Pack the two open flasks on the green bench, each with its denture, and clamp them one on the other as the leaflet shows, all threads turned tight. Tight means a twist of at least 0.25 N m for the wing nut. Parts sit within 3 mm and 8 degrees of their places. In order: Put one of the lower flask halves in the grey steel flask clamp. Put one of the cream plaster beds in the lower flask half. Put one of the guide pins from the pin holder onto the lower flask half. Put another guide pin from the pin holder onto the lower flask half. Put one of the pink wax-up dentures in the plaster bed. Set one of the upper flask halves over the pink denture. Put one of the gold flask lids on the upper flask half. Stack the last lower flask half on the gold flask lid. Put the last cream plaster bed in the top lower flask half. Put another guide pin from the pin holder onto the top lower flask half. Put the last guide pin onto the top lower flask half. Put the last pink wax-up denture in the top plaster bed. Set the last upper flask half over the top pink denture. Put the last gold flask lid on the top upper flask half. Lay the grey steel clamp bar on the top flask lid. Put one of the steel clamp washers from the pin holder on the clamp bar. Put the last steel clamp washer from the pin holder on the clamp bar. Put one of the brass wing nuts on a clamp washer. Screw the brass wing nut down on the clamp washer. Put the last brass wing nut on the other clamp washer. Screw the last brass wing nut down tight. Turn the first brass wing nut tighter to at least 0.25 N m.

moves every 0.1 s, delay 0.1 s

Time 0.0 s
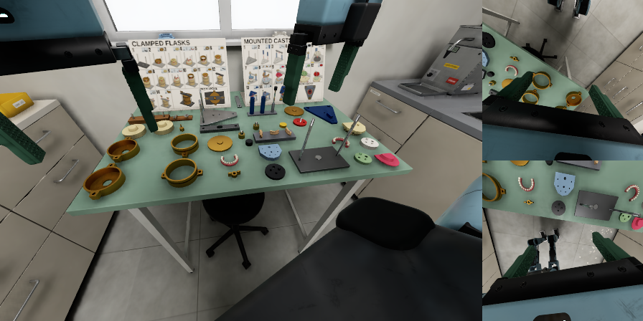C545 R533533324499600501586500551110e602489292 L455533289499600500414500449110e405499234 E469544

hold
R500497500 L500497500e498504504
R500491499e500489497 L500490499e497509510
R500483499e500481494 L500482499e497506512
R500476499501500500500e499476493 L500476500501500500500e500501512
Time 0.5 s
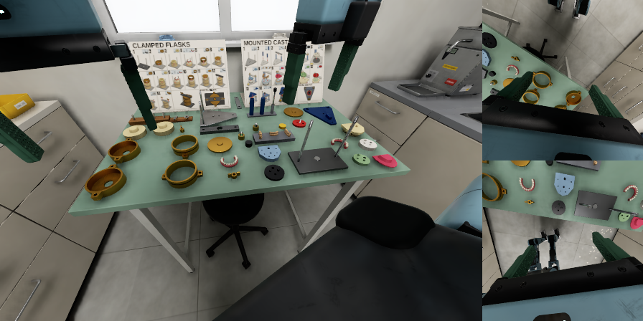C545 R532533325499600501586500551110e601488292 L454533289499600500414500449110e404505238 E469544

R501473499e499475494 L501473500e503496510
R501475500e499476495 L501476499e504492507
R500478500e499477496 L500478500e504489504
R499480500e499477496 L500480500e504488503
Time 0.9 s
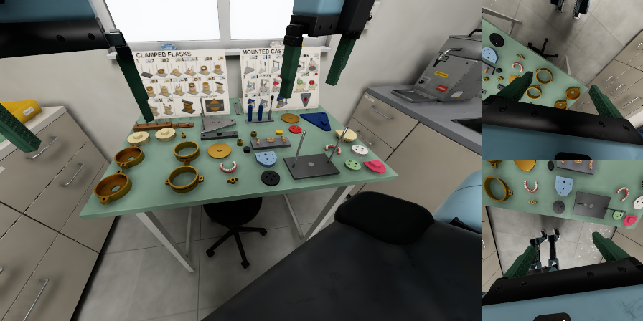C545 R531531327499600502586500551110e599487292 L453531292499600501414500449110e404511244 E469544

R500480500500500501500e500477496 L500481500e504488502
R500482501e500477497 L499482500e503486500
R500487501500500500500e498477499 L499487501e502485497
R499496502499500499500e497484502 L499497502499500500500e500491498
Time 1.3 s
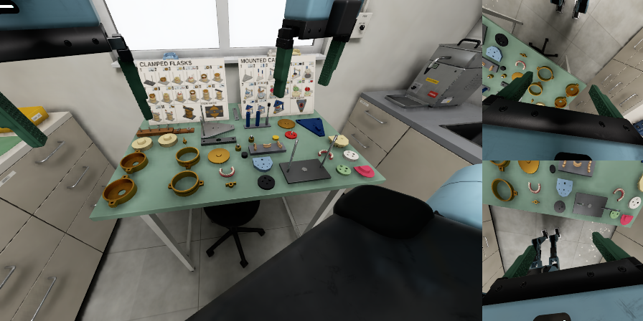C545 R529534331499600502586500551110e596488295 L450534296499600501414500449110e403515247 E469544

hold
R499502501
hold
hold
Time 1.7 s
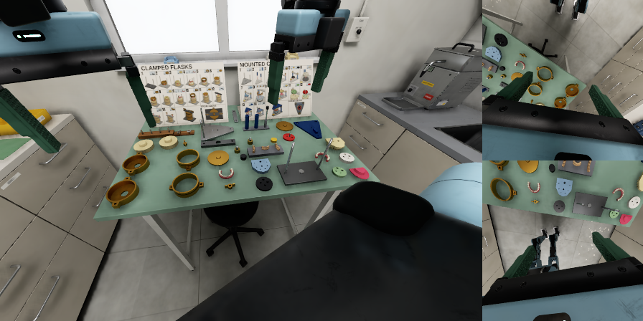C545 R528536333499600501586500551110e595488296 L450537297499600500414499449110e402517248 E469544

L491511505500499500496e494498494
L481525512500498500500e488498489
L474534516500497500500e486499487
L471537518500496500500e488497487
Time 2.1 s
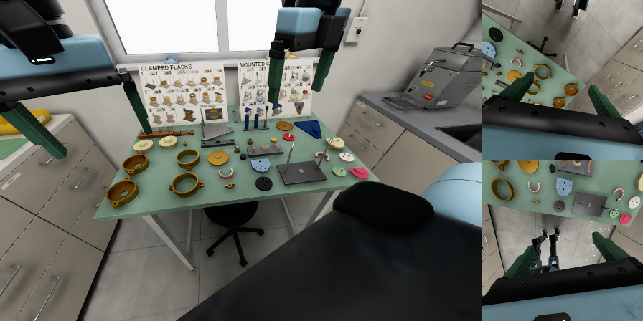C545 R528536333499600501586500551110e595488296 L444544300499600500415499447106e400517246 E469544

L469538518500495500500e490502492
L469538518501496500500e489512496
L468540519501496500500e489521500
L469540519500496500500e492521503
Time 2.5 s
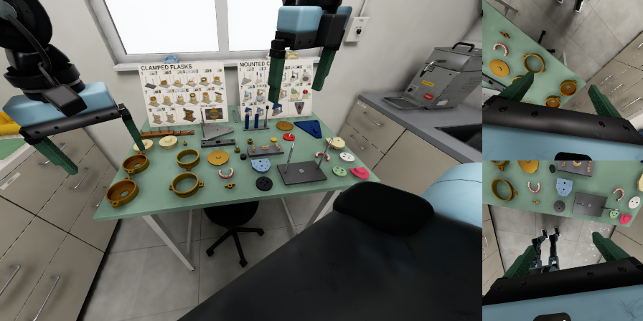C545 R528536332499600501586500551110e595488296 L429563309500600500419500441106e394521243 E469544

L469539519500495500500
L469540519500495500500
L469539519501496500500
L470540519501496500500
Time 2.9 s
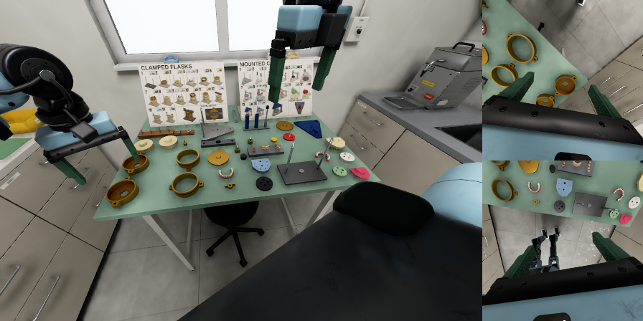C545 R528536332499600501586500551110e595488296 L417578317500600499423500436106e392528244 E469544

L469540518501496500500
L469540518500496500500
L471540518500496500500
L475539516500496500500
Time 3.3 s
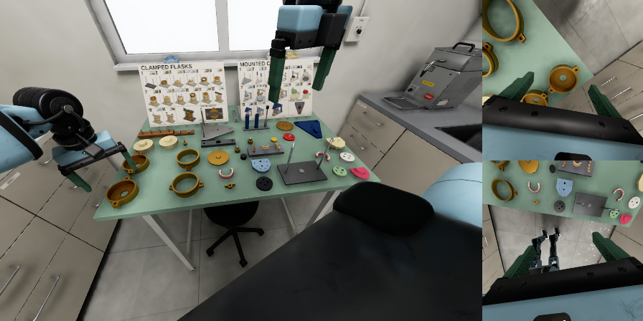C545 R528536332499600501586500551110e595488296 L402598326501600500428500431106e395541249 E469544

L484534510
L494526505501500501500
L499516502
L500507501
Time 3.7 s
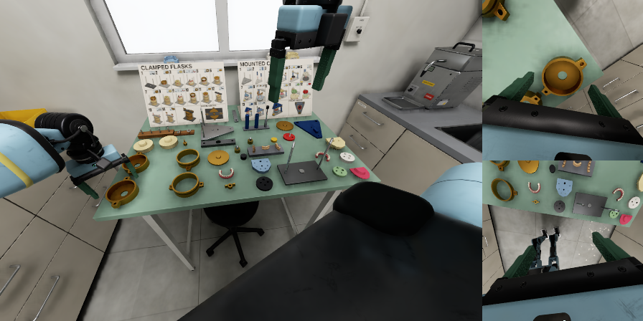C545 R528536332499600501586500551110e595488296 L397609328500600500429500430106e397548252 E469544

hold
hold
L500500500
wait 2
L499509501
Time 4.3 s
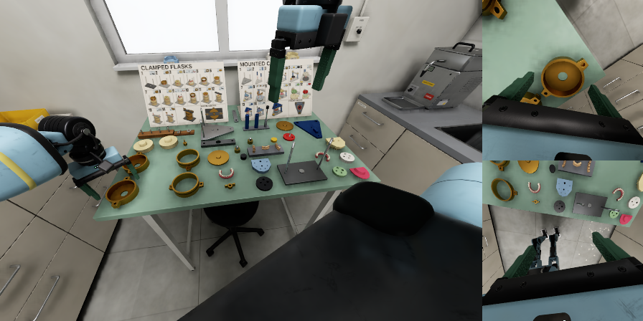C545 R528536332499600501586500551110e595488296 L397610329500600500429500430106e397548252 E469544

L497518501
L497521501
L499517501
L501510500
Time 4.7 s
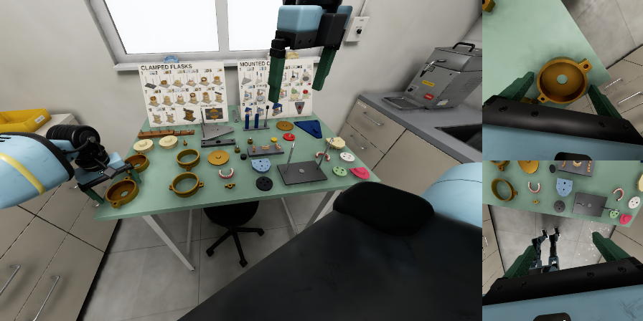C545 R528536332499600501586500551110e595488296 L396617329500600500429500430106e398552253 E469544

L501503500
hold
L500500500500500500476
hold
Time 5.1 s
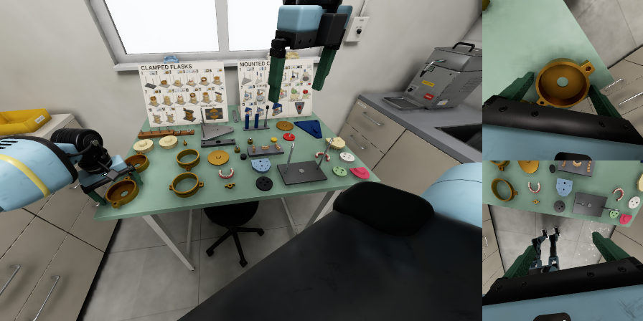C545 R528536332499600501586500551110e595488296 L396619329500600500429500430099e399553253 E469544

hold
L500500500
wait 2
L500485500
L500469500
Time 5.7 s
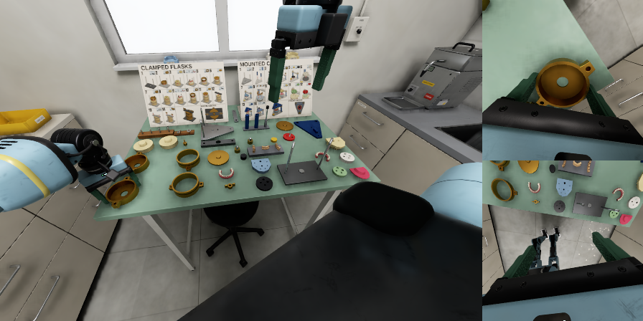C545 R528536332499600501586500551110e595488296 L396618329500600500429500430090e398552253 E469544

L499454501
L500449500
L500446500
L500450500
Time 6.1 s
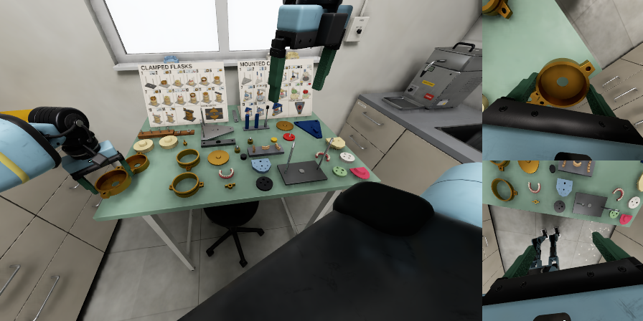C545 R528536332499600501586500551110e595488296 L396599329500600500429500430090e398542252 E469544

L500459500
L500469500
L500483500
L501494500
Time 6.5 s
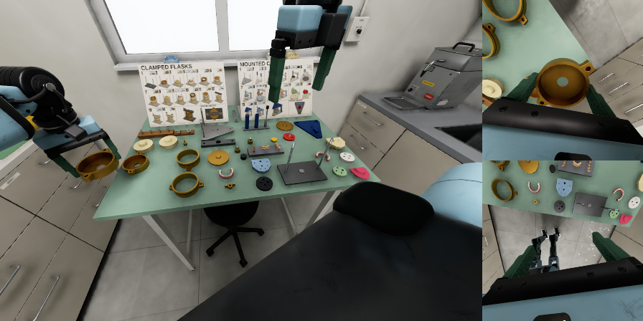C545 R528536332499600501586500551110e595488296 L396583329500600500429500430090e399535252 E469544

hold
hold
hold
B502500495
B505500485
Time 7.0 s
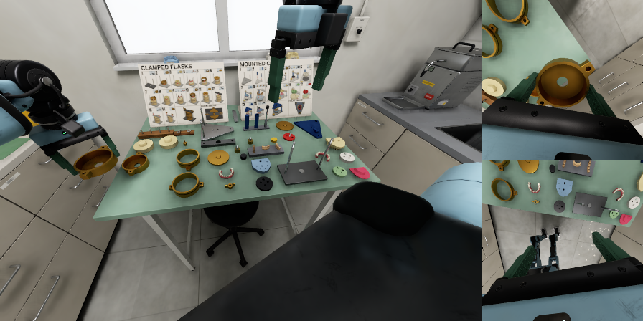C545 R528536332499600501586500551110e595488296 L396583329500600500429500430090e399535252 E469544

B508499474
B511499465
B515499456
B517499447
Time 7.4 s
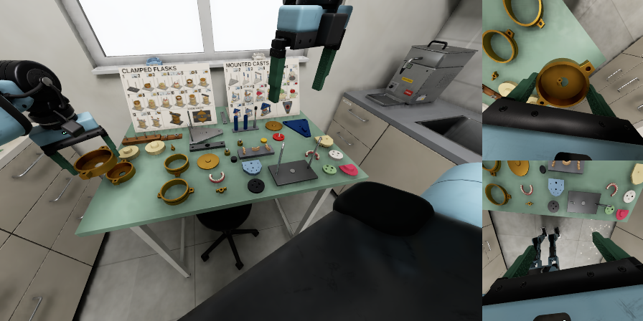C545 R528536332499600501586500551110e595488296 L396583329500600500429500430090e399535252 E469544

B519498440
B522498434
B524498429
B524497424
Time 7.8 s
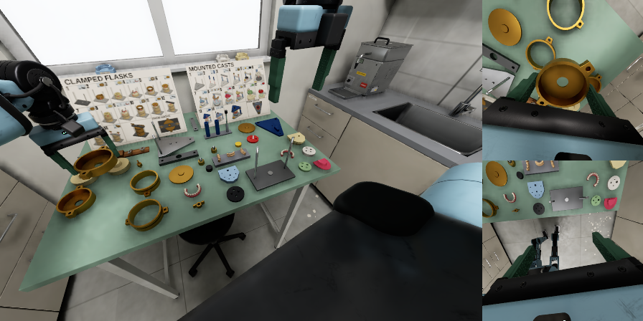C545 R528536332499600501586500551110e595488296 L396583329500600500429500430090e399535252 E469544

B525497422
B526497421
B525497421
B524497423
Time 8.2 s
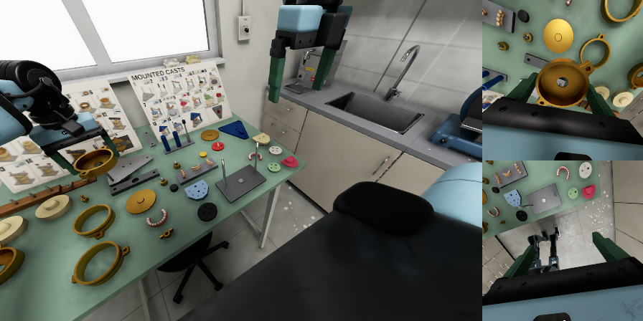C545 R528536332499600501586500551110e596488296 L396583329500600500429500430090e400535252 E469544

B524497427
B523498432
B520498437
B518498444
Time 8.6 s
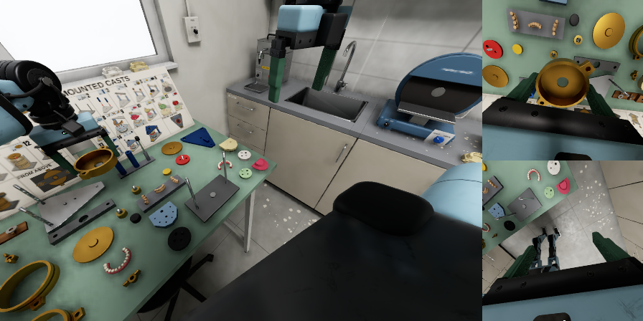C545 R528536332499600501586500551110e596488295 L396583329500600500429500430090e400535252 E469544

B515499452
B513499460
B510499470
B506500480
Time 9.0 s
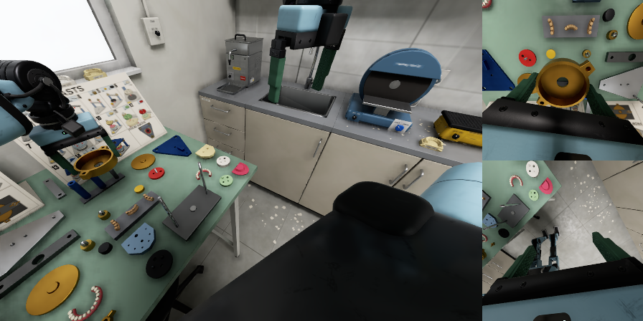C545 R528536332499600501586500551110e595488296 L396583329500600500429500430090e400535252 E469544

B503500490
hold
hold
hold
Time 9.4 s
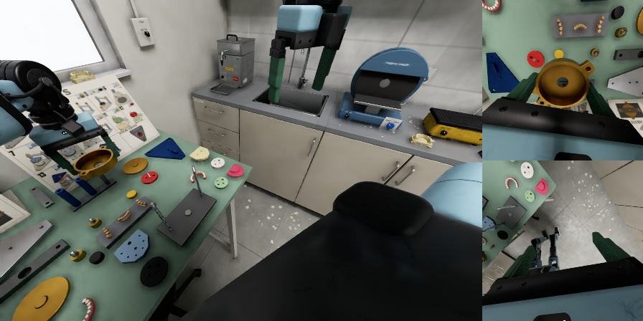C545 R528536332499600501586500551110e595488296 L396583329500600500429500430090e399535252 E469544

hold
L512495496500496500500
L525492492500491500500
L534489489500487500500
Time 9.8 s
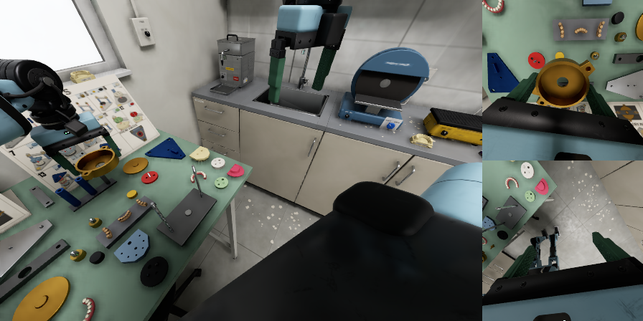C545 R528536332499600501586500551110e596488296 L402581327500600500434500425090e398534251 E469544

L538489487500484500500
L540488487500482500500
L540488487500482500500
L539488487499482500500
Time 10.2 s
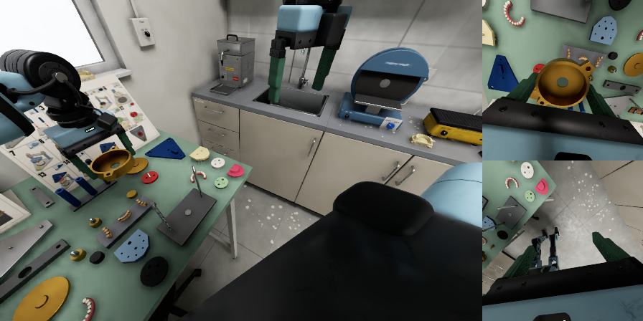C545 R528536332499600501586500551110e595488296 L419577322499600501455500411090e396530248 E469544

L539488488499482499500
L540489488500482499500
L540489487500482500500
L539488487500482500500
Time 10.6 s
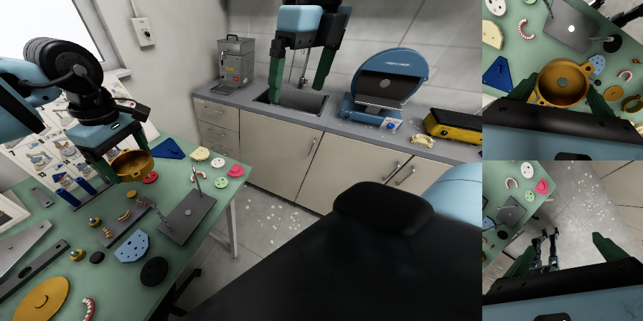C545 R528536332499600501586500551110e595488296 L436573316499600500481500402090e399526249 E469544

L539490487500482500500e511486504
L538497488500483500500e512489505
L535507489499485500500e511496507
L526522492499489499500e507505507
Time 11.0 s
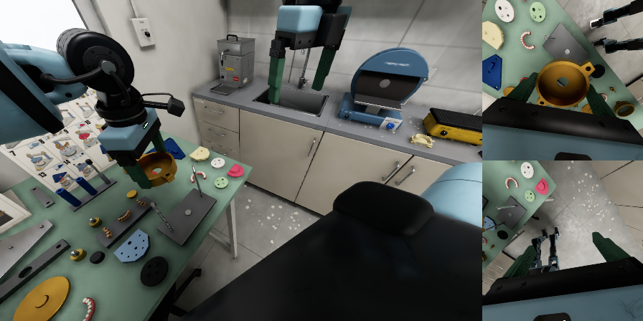C545 R528536333499600501586500551110e595488296 L452573311499600500507500400090e404523252 E469544

L517536494500494500500
L509544497500498500500
L503545499
L500538499
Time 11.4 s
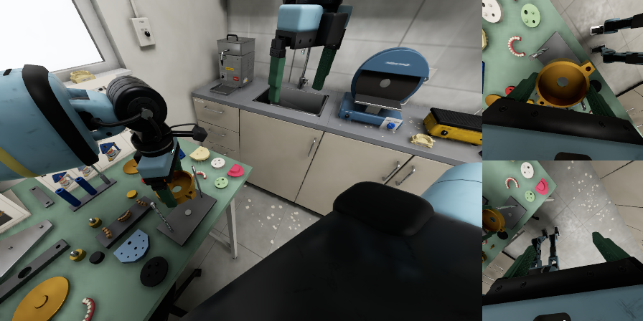C545 R528536332499600501586500551110e595488296 L457591310500600500512500401090e404530255 E469544

L500526499
L500514500
L500507500
hold
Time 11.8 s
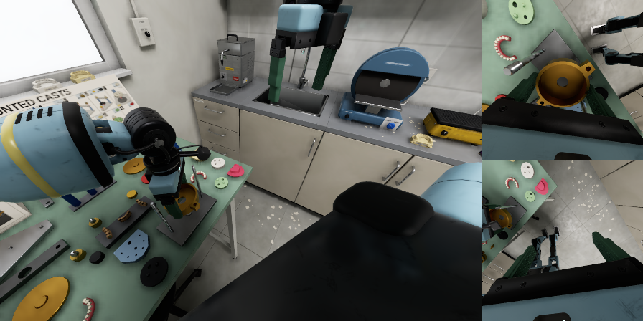C545 R528536332499600501586500551110e595488296 L457599310499600500512500401090e404535255 E469544

L500500500
hold
hold
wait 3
L501512500501499500500
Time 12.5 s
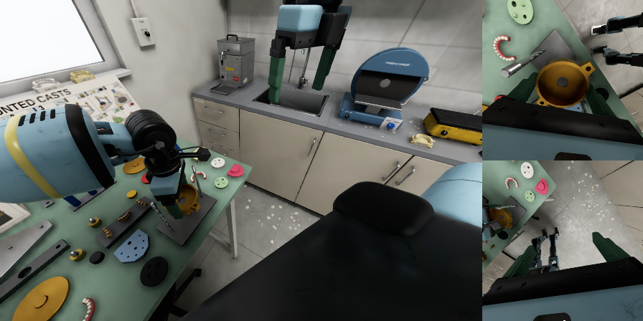C545 R528536332499600501586500551110e595488296 L457600310500600500512500401090e404535255 E469544

L501525501501499499500
L501528500
L500523501
L501514500
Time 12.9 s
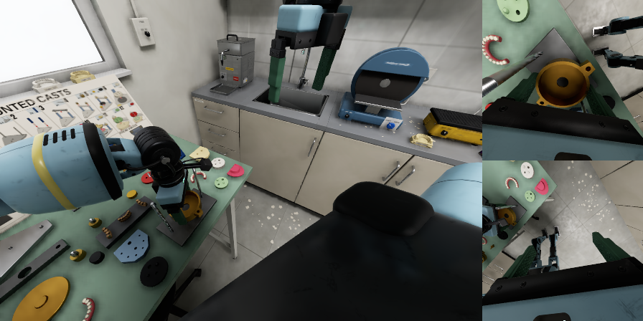C545 R528536332499600501586500551110e595488296 L457611310500600500513500401090e404541256 E469544

L501507499
hold
L500500500
hold
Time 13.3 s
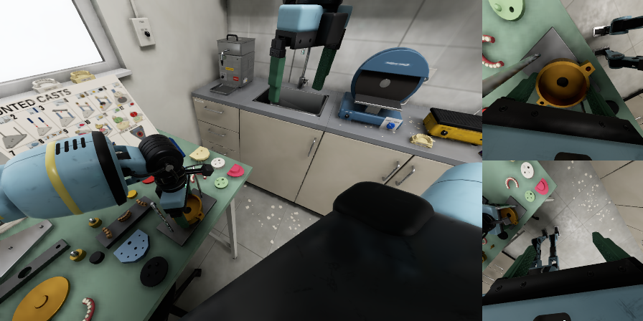C545 R528536332499600501586500551110e595488296 L457613310500600500513500401090e404543257 E469544

L500500500
hold
hold
L500498500
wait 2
L500500500501501501500
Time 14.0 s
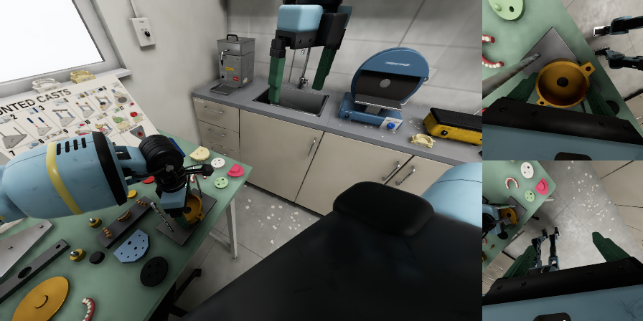C545 R528536332499600501586500551110e595488296 L457613310500600500513500401090e404543257 E469544

L499502500
L500505500
L500508500
hold
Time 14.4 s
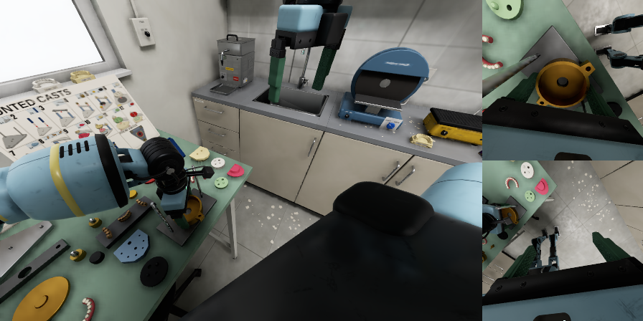C545 R528536332499600501586500551110e595488296 L457616310499600501512501401090e404544257 E469544

L500501500
hold
hold
E508502
E532508
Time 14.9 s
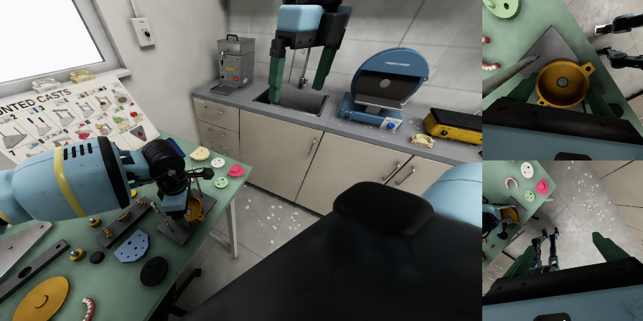C545 R528536332499600501586500551110e595488296 L457616310500600501512501401090e404544257 E469544

E565517
E595525
E612529
E611529
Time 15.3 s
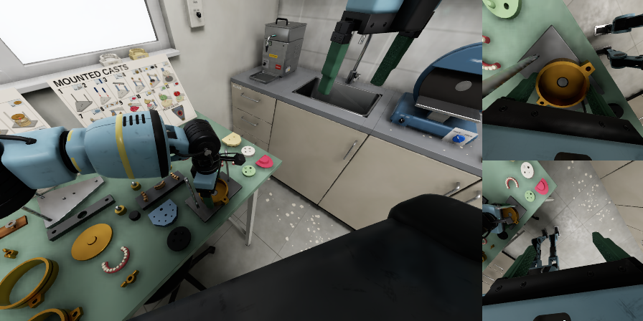C550 R562534317500600501598500519110e613486259 L488614320500600501477501403090e420542288 E489549

E591523
E557514
hold
hold
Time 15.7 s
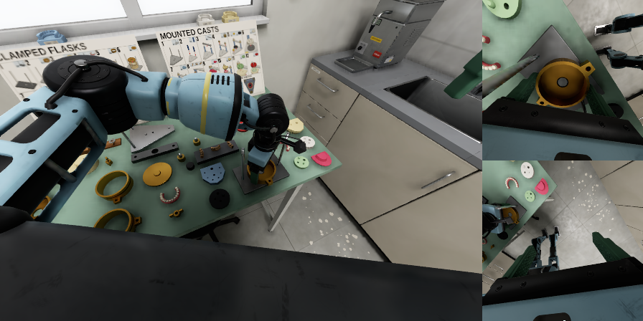C554 R586532294500600501599500487110e616484223 L517613320500600501448501414090e442541311 E507554

hold
hold
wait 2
L500501500500500500510
hold
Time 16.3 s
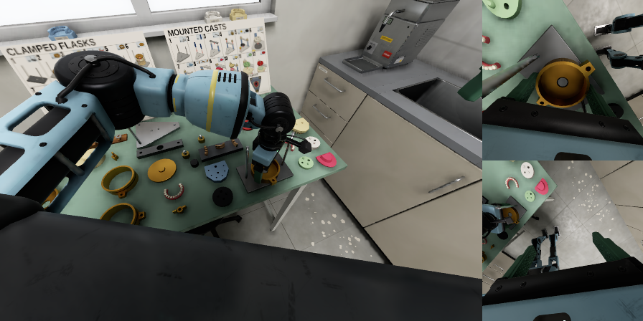C555 R587532293500600501599500486110e616484222 L518613320500600501447501415094e443541311 E508554

hold
hold
L500497500
L500484500
L500469500e497478498
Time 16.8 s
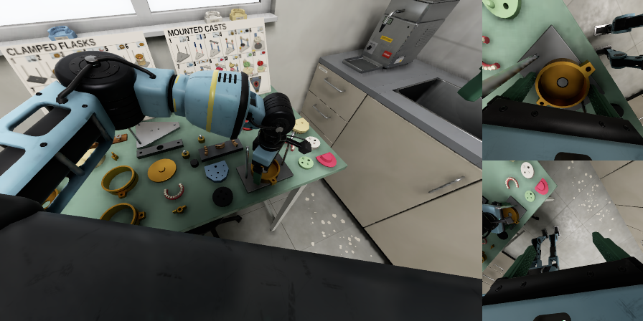C555 R587532293500600501599500486110e616484222 L517612320500600501447501415100e443539311 E508554

L500457500e496472497
L499450500
L499448500
L498448501500500500460
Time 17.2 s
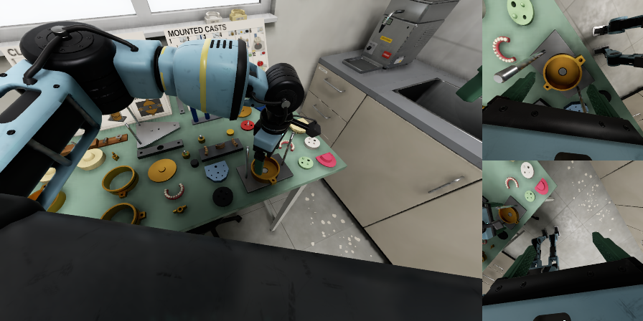C555 R587532293500600501599500486110e616485222 L517596320500600501447501415100e442531311 E508554

L491453501500499500460
L480461502500496500460
L466476503500492501500
L456491505500489501500
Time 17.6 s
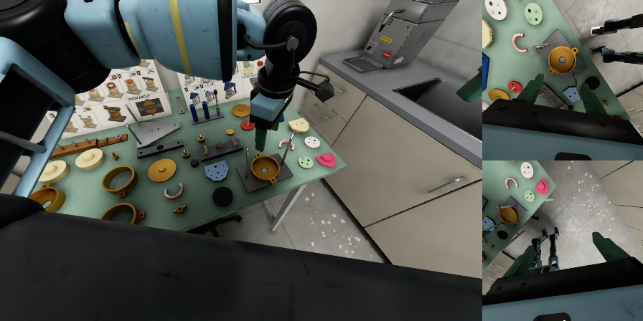C555 R587532293500600501599500486110e616485222 L511574321501600502451502413056e433520308 E508554

L451502505500488500500e453499496
L449506505500487500500e451502493
L447508505499487500500e452504490
L447509505499487500500e454506487
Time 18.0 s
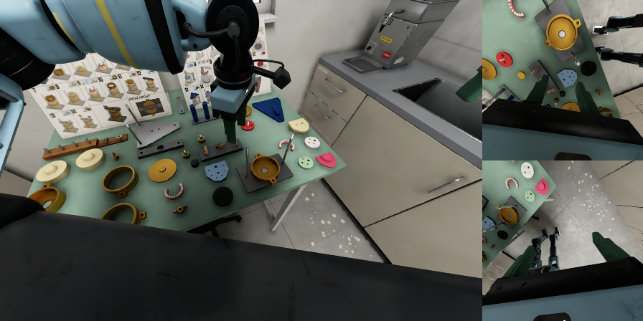C555 R587532293500600501599500486110e617485222 L493574322501600502466502406052e417520306 E508554

L448507505500487500500e455507484
L447508505500486501500e455507481
L447508505500486501500e458508479
L448506506500487501500e460508477
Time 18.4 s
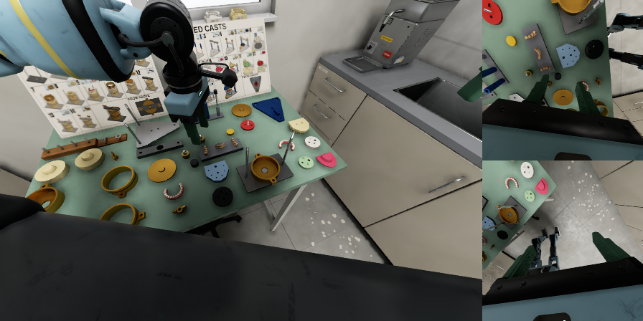C555 R587532293500600501599500486110e616484222 L466578324500600501488501401052e392523297 E508554

L448509505499487501500e463511476
L448508505500487500500e465511474
L447508505500486500500e467512472
L447507505500486501500e470511472
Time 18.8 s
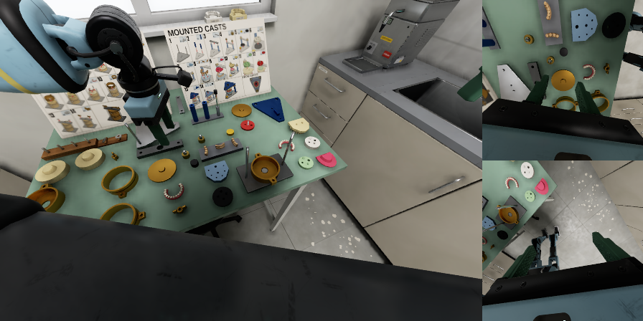C555 R587532293500600501599500486110e616484222 L443581327501600501509501400052e376529285 E508554

L447508505500487501500e474512472
L448507505500487500500e476512472
L448508505500487500500e479512473
L448508505500487501500e482511474
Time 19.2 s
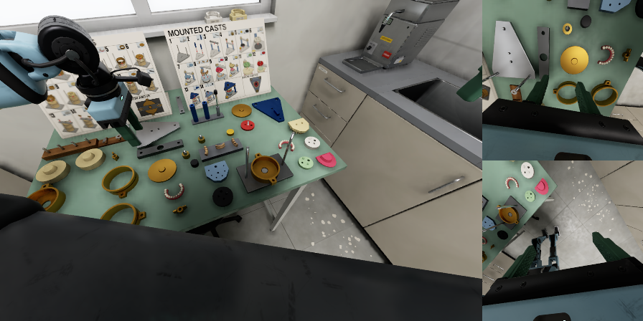C555 R587532293500600501599500486110e616485222 L420585329501600501529501404052e365534273 E508554

L448508505500487501500e485510476
L448508505500486500500e487509478
L447508505500486500500
L447507505500487501500
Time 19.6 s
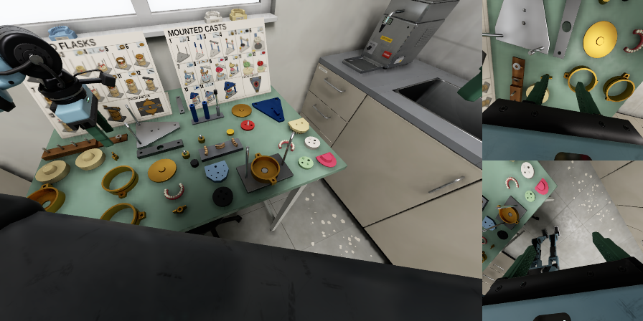C555 R587532293500600501599500486110e616484222 L397588331501600501548500412052e359538263 E508554

L448507505500487501500
L450509504500487500500
L456517504500489500500
L464525504500492501500
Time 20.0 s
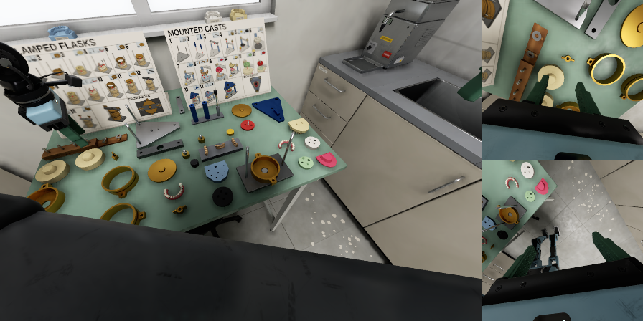C555 R587532293500600501599500486110e616484222 L375592333501600500564500423052e357541258 E508554

L479527502
L492524501501499501500
L499516500
L500508500
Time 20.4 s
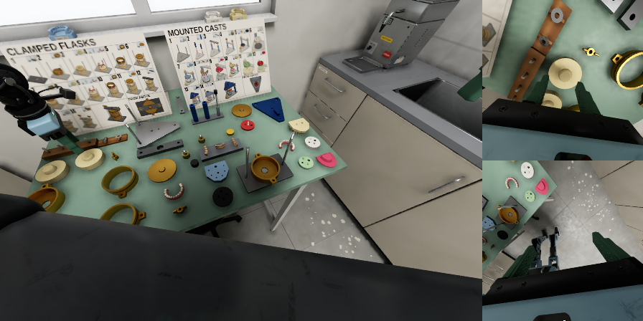C555 R587532293500600501599500486110e616484222 L367603333500600501568501427052e357543257 E508554

hold
hold
L501500500
hold
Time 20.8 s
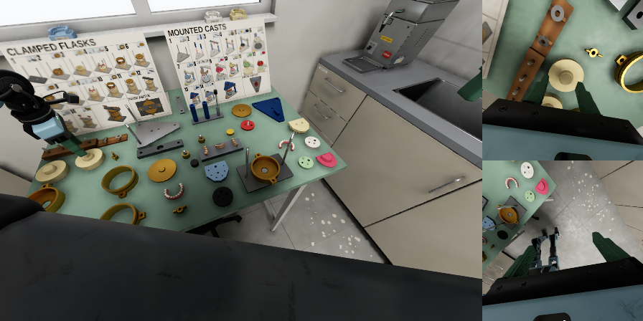C555 R587532293500600501599500486110e616484222 L367604334499600501568501427052e357543257 E508554

hold
hold
L501508496499500499500
L503517493499500498500
L502520495
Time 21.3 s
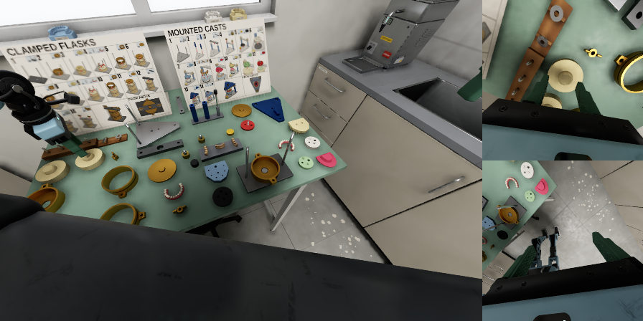C555 R587532293500600501599500486110e616484222 L368607332500600500568500427052e356544257 E508554

L501517499
L500510500
L500503500
hold
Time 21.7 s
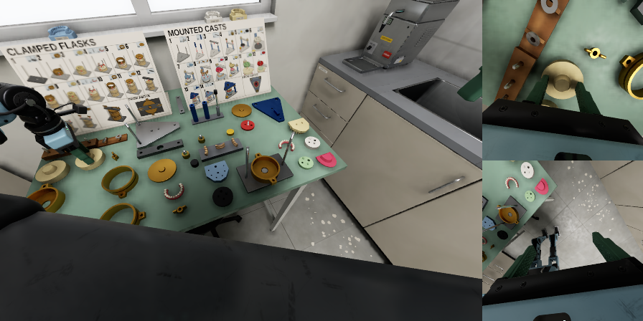C555 R587532293500600501599500486110e616484222 L368613332501600500568499427052e356544257 E508554

L500500500500500500471
hold
hold
hold
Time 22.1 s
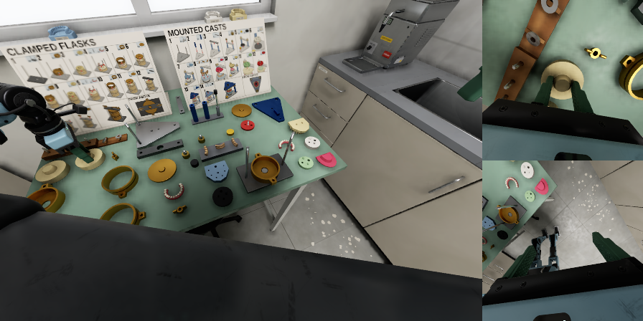C555 R587532293500600501599500486110e616484222 L368613332501600500568499427032e356544257 E508554

hold
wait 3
L503485500
L508470499
L522466498500499500500
